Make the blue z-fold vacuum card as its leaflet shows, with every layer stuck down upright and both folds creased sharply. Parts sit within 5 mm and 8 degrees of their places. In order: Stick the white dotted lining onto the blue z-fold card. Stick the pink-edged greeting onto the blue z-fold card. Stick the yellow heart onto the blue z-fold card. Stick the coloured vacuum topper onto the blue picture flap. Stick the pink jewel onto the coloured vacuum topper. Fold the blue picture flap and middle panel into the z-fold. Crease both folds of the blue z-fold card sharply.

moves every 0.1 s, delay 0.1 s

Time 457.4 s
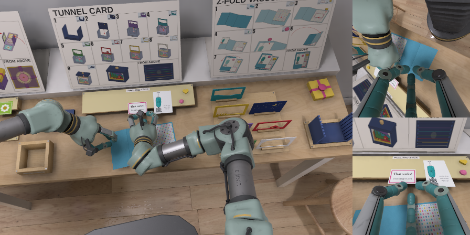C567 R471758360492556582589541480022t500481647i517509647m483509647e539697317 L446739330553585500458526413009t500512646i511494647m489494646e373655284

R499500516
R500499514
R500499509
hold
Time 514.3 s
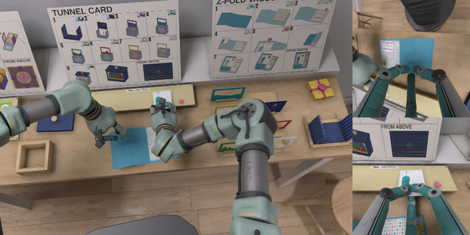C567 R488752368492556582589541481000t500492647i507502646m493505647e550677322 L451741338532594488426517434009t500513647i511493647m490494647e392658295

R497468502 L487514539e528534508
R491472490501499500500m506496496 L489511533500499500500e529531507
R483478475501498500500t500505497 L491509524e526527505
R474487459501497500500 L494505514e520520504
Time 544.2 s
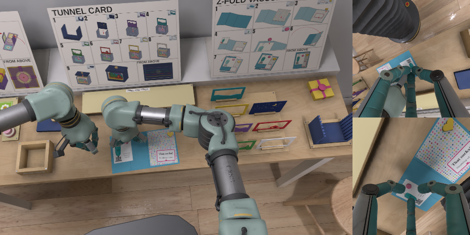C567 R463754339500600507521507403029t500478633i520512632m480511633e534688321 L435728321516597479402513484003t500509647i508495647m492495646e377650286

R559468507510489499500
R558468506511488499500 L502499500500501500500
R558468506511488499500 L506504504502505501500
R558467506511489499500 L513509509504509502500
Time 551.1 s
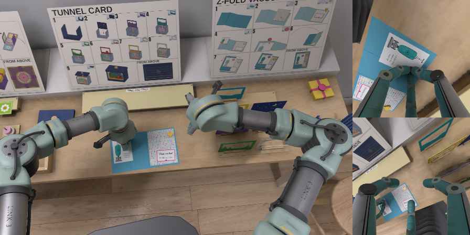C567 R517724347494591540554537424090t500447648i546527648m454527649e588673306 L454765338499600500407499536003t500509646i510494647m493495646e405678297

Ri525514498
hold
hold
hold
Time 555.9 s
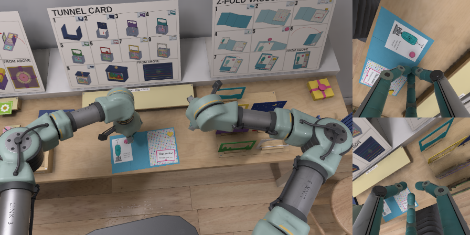C567 R517724348494591540554537424021t500481647i516509646m484509646e588673306 L463756344499600499407499536002t500509646i508495646m492495646e414674300

L526506515
L514503508
hold
hold
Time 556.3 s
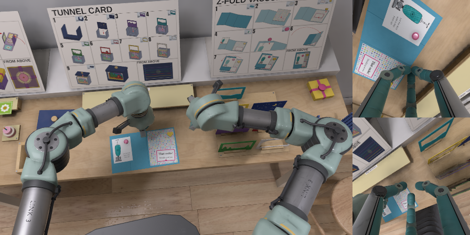C567 R517725348494591540554537424021t500481647i516509646m484509646e588673306 L470758348499600499407500536003t500509646i508495646m492495646e424677300

hold
hold
hold
Lt500509500i507496500m493496500
Lt500517500i515491500m485492500
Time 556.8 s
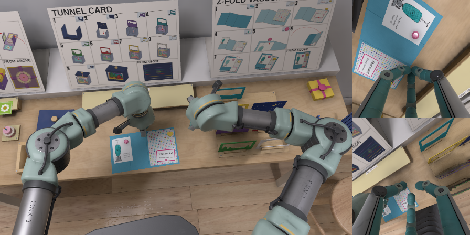C567 R517725348494591540554537424021t500481647i516509646m484509646e588673306 L470758348499600499407500536003t500509646i508495646m492495646e424677300

R499498498 Lt500523500i520489500m481489500
hold
Lt500509500
hold
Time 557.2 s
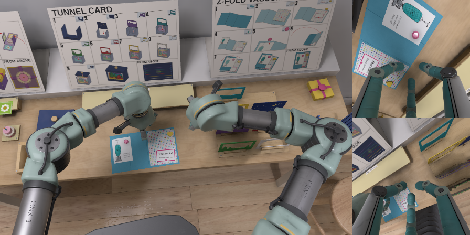C567 R517724348494591540554537424021t500481647i516509646m484509646e588673306 L470758348499600499407500536045t500532647i526485646m474485646e424677300

Li501499500
hold
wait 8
L499503498
L499511497
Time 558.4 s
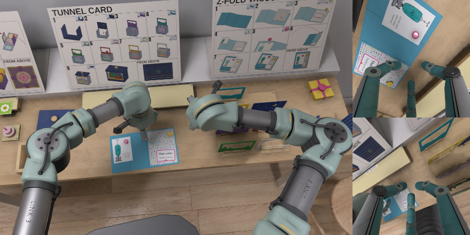C567 R517724348494591540554537424021t500481647i516509646m484509646e588673306 L470758348499600499407499536049t500533647i528484646m472484646e424677300

L499517497
L499518497
L500513495e506508498
L501508490501501500500
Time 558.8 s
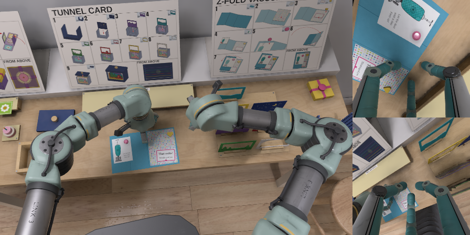C567 R517724348494591540554537424021t500481647i516509646m484509646e588673306 L470764348499600499407500536049t500533647i528484646m472484646e425680300

L501504485
L501501481500502499500
L502501478i502499501
L502501478i503498501m500499501
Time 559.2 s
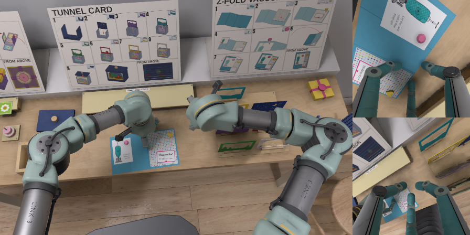C567 R517724348494591540554537424021t500481647i516509646m484509646e588673306 L471765343500600500407500537048t500533647i527485646m471484646e422680300

L502500478500501500500
L502501479500502500500i503498501
L501496484
L500487492i503498501m500498500
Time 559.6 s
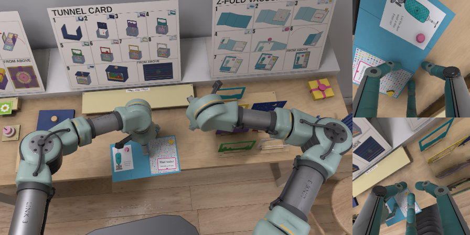C567 R517724348494591540554537424021t500481647i516509646m484509646e588673306 L472765337500600500408500539049t500533647i528484646m471484647e418679300

L499475498i503498501
L499462499i500500501m500500499
L499459497i499501500m500501500
L499462495
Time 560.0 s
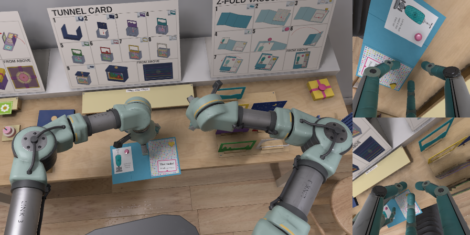C567 R517725348494591540554537424021t500481647i516509646m484509646e588673306 L472755336500600500408500539051t500533647i530483647m471483646e416672301

L500472496
L500483497
hold
hold
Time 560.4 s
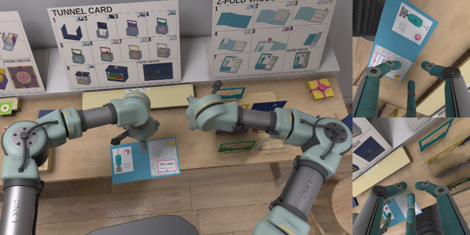C567 R517724348494591540554537424021t500481647i516509646m484509646e588673306 L472748336500600500408500539050t500533647i529483647m471484647e415667301

hold
B499500499
B495501492
B486504479
B476506463
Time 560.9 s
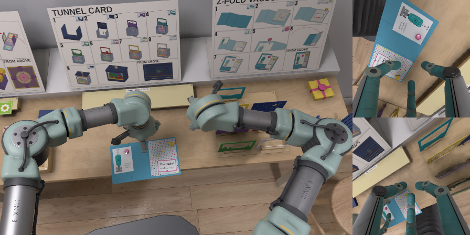C567 R518725347494592540553537424021t500481647i516509646m484509646e589673304 L473748335500600499408500540050t500533647i529483647m471484647e416667301

B467509450
B460511439
B455513432
B453514428
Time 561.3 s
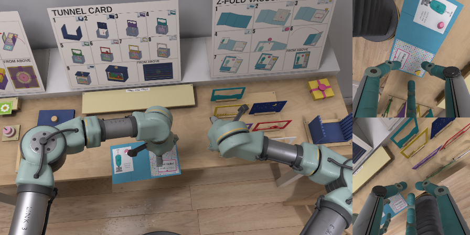C567 R539724322501591541540537416021t500481647i516509646m484509646e603672263 L493748318500600500416500555050t500533647i529483647m471484647e432666293

B454514429
B457513432
B461511440
B468509450
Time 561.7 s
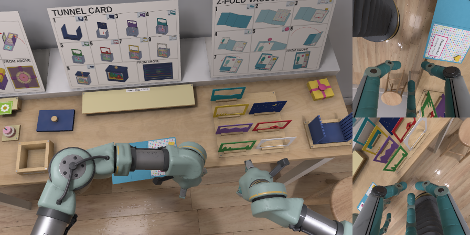C567 R558724288509591540522537410021t500481647i516509646m484509646e608673219 L512748294500600500429500571050t500533647i529483647m471484647e447667282

B476506463
B486503478
hold
hold
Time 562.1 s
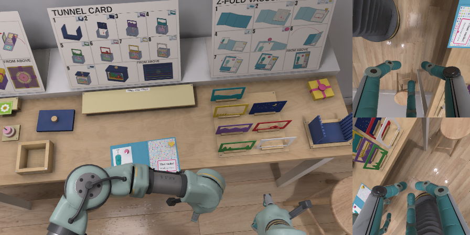C567 R565724271513591539513537408021t500481647i516509646m484509646e608673202 L519748281500600500436500577050t500533647i529483647m471484647e453667278

hold
hold
hold
hold
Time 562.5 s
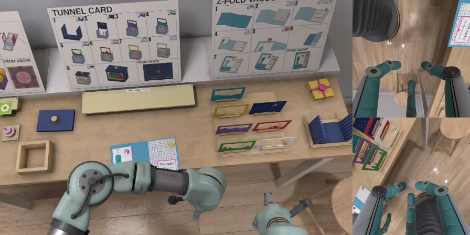C567 R565725273513592538513537408021t500481647i516509646m484509646e608673203 L519749283500600499436500577050t500533647i529483647m471484647e452667278

hold
hold
hold
hold
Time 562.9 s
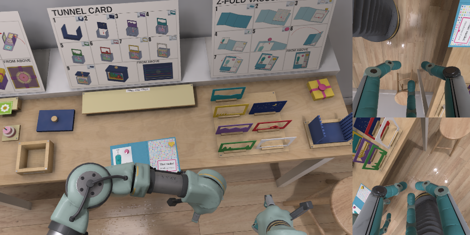C567 R565724272513591539513537408021t500481647i516509646m484509646e609673202 L519748282500600500436500577050t500533647i529483647m471484647e452667278

hold
hold
hold
Re498511500
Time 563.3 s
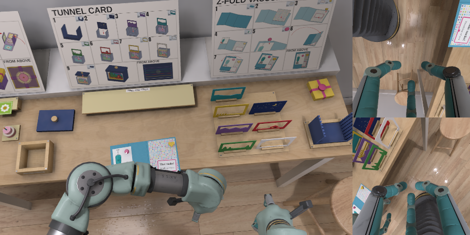C567 R565725272513591538513537408021t500481647i516509646m484509646e609673202 L519748282500600500436500577050t500533647i529483647m471484647e452667278

Re496520500
Re494528500
Re492532500
Re490535500
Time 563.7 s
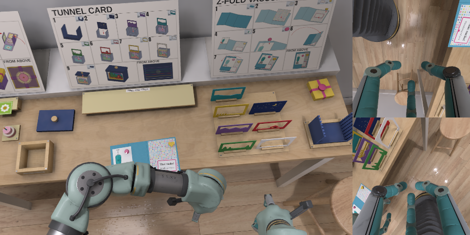C567 R565724272513591538513537408021t500481647i516509646m484509646e608677202 L519748282500600500436500577050t500533647i529483647m471484647e452667278

Re488535501
Re487534501
Re485534502
Re484534502
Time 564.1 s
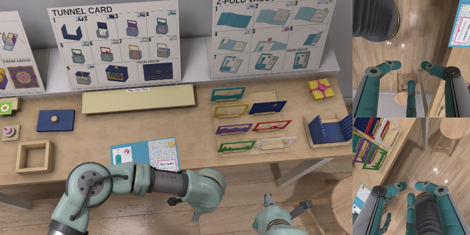C567 R565724272513592538513537408021t500481647i516509646m484509646e605689202 L519748282500600500436500577050t500533647i529483647m471484647e452667278

Re483533503
hold
hold
hold
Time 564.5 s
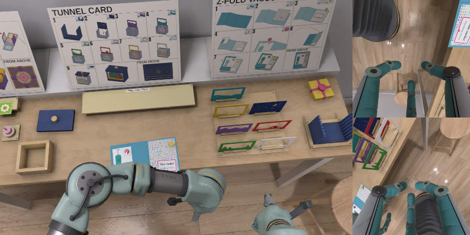C567 R565725272513591538513537408021t500481647i516509646m484509646e600699202 L519748282500600500436500577050t500533647i529483647m471484647e452667278

hold
R499499499 L499499499
R499504499e497510501 L499504499e502508499
R498512499e497518501 L499513499e502516499
R498521499e497526501 L498521499e501525499
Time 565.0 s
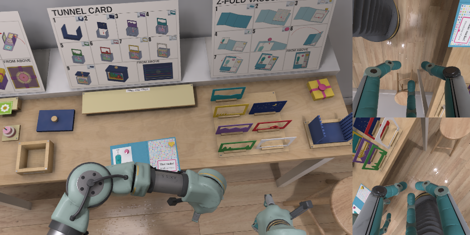C567 R565725272513591538513537408021t500481647i516509646m484509646e599702202 L519749282500600500436500577050t500533647i529483647m471484647e452668278

R499524500e498528502 L498525499e501528499
R499521500e499525502 L499522499e501525500
R499513500e499517502 L499514499e501517500
hold
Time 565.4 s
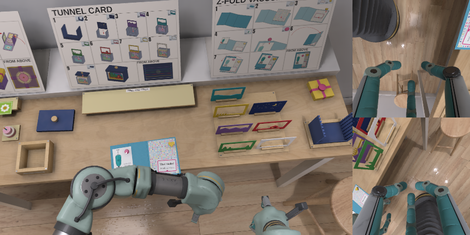C567 R565733272513591538513537408021t500481647i516509646m484509646e599708202 L519757282500600500436500577050t500533647i529483647m471484647e452675278

hold
hold
hold
R498499499
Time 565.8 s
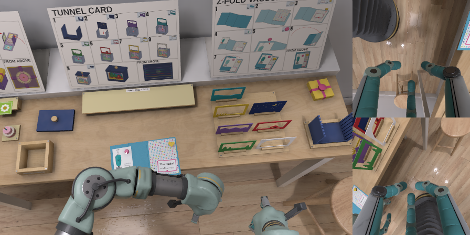C567 R565734273513591538513537408021t500481647i516509646m484509646e599710202 L519758282500600500436500577050t500533647i529483647m471484647e452677278

hold
hold
Re503495501
Re506489500
R498498499e508485500 L498497500t500497500i496502500m503502500
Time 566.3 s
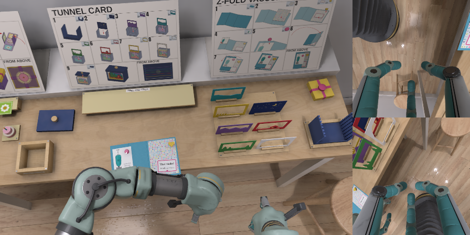C567 R564735272513591538513537408021t500481647i516509646m484509646e599709202 L519758282500600500436500577050t500533647i529483647m471484647e452677278

R489500500503498499500e503490503 L494492504499495499500t500488500i489506500m511506500
R477503501505496497500e495501508 L488485508498489498500t500488500i489506500
R460506503509493495500 L482479513497483497500t500488500i489506500m511506500
R447508505512491493500 L478474516496480497500t500493498i490506496m510506496
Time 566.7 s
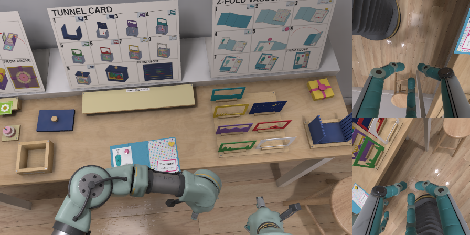C567 R559736273514589543518541410021t500481647i516509646m484509646e600707204 L516755284501600498429502570027t500521647i519489647m481489647e448674279

R438509506514490492500 L476472517496478497500t500498500i497502500m503501500
R435510507515489492500 L476471517496478496500t500492497i490506495m510506495
R434510506516489491500e454539522 L477471516496478496500t500484492i480511488m519511488
R434510506516489491500e451540518 L477473517495478496500t500498499i497502499m502501499
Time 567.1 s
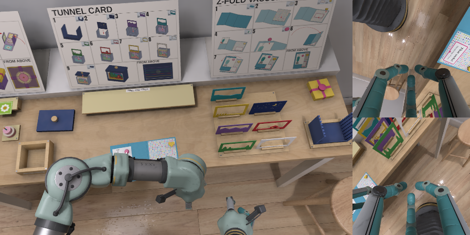C567 R538739276516579559533553422021t500481647i516509646m484509646e587717213 L509746290507600494413509549003t500511643i508496643m492496642e438667282

R434510506516489491500 L477476517495478497500t500506503i508496504m493496504
R434510506516489492500e451532512 L477478517495477497500
R434511506516488492500e454526512 L477481516496477497500
R434511506516488492500e457518514 L476483517496477497500
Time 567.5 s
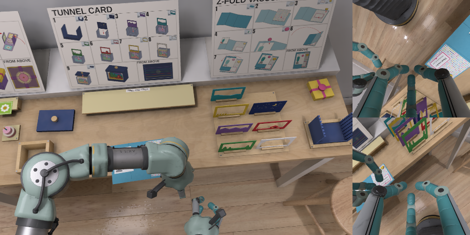C567 R518743279515567573546561435021t500481647i516509646m484509646e574727217 L502739296512599492405514527016t500517646i514493646m486492646e430664283

R435510506516488491500e461508518 L476486517496478496500
R436510507516489491500e462501521 L477488517496478496500
R436510507516489491500 L477489517496478496500
R436511507516488492500 L477491516496478497500
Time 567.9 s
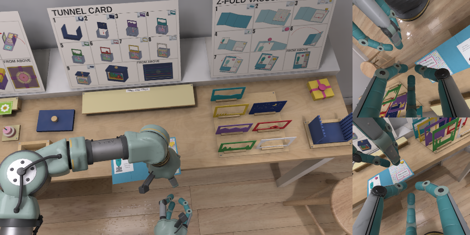C567 R496746282510551585560565454021t500481647i516509646m484509646e559732222 L495734302518598491402519501018t500517646i515492646m485492646e421661283

R436511507516488492500 L477491516496478497500
R437511507516488492500 L477492516496478497500
R437511506515488491500 L478492516496477496500
R438511507515488491500 L478492516496477496500
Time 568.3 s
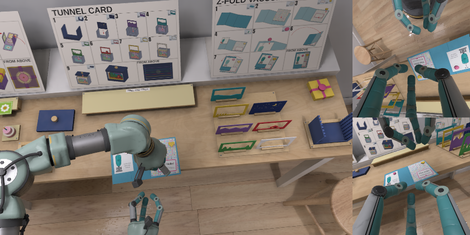C567 R474750285503533594572565475021t500481647i516509646m484509646e544731228 L487732308525597492406522474018t500517646i515492646m485492646e412659282

R442514507516488491500 L478491516496477497500
R450518508516488492500e458487514 L478491517496478497500
R464524509516488492500e467487511 L478491516496478497500
R479529510515488492500e476493505 L479492516495478496500
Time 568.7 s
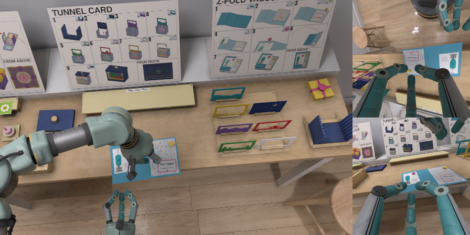C567 R453756289491513599581558500021t500481647i516509646m484509646e525727234 L478729315531595495419524446018t500517646i515492646m485492646e402658280

R490530509513489492500e486501498 L479492516496477496500
R496527507511491494500e493507493 L478492516496478497500
R499518504507494496500e496508494 L478491516496478497500
R500509501 L478491516496478497500
